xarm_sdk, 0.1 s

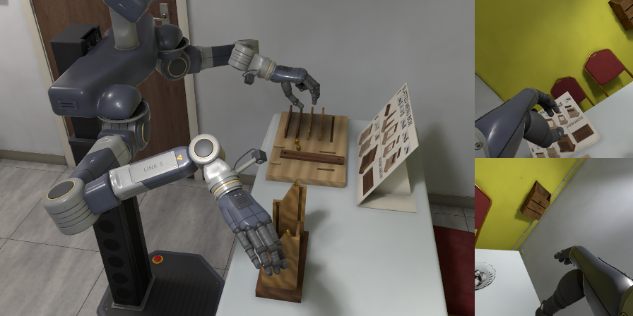R 474 -540 377, 27 -32 -91, 58 -69 42, 96, tips 15 -12 123, 21 106 124, 4 106 125, -13 107 122, -28 104 102. L 530 100 371, 50 -5 -87, -87 5 -50, 28, tips 15 -25 124, 24 -68 126, 6 -68 125, -10 -40 66, -21 -39 59. Base. Camera 548 -1198 1084, -15 80 -58, 99 16 -3
right.set_servo_cartesian([473.6, -540.2, 376.6, 155.2, 0.1, 40.0])
right.set_gripper_position(850)
right.move_thumb(15.0, -12.1, 123.1)
right.move_index(21.1, 105.7, 124.2)
right.move_middle(4.0, 106.3, 125.3)
right.move_ring(-12.5, 106.7, 121.6)
right.move_little(-28.1, 104.4, 102.2)
left.set_servo_cartesian([529.7, 99.6, 370.9, -150.1, -0.8, -93.8])
left.set_gripper_position(248)
left.move_thumb(14.8, -25.2, 124.4)
left.move_index(23.7, -68.4, 125.6)
left.move_middle(6.0, -68.1, 125.1)
left.move_ring(-9.8, -40.0, 65.8)
left.move_little(-21.2, -39.4, 59.4)
base.move(0.0, 0.0, 0.0)

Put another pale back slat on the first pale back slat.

right.set_servo_cartesian([473.4, -540.2, 376.2, 155.2, 0.1, 40.0])
right.move_thumb(14.9, -12.0, 123.1)
right.move_ring(-12.6, 106.7, 121.6)
right.move_little(-28.2, 104.3, 102.2)
left.set_servo_cartesian([533.5, 153.3, 362.5, -150.0, -0.7, -93.7])
left.set_gripper_position(251)
left.move_thumb(14.9, -24.5, 124.3)
left.move_index(23.2, -68.3, 125.6)
left.move_ring(-9.9, -39.9, 65.8)
left.move_little(-21.7, -39.6, 59.3)
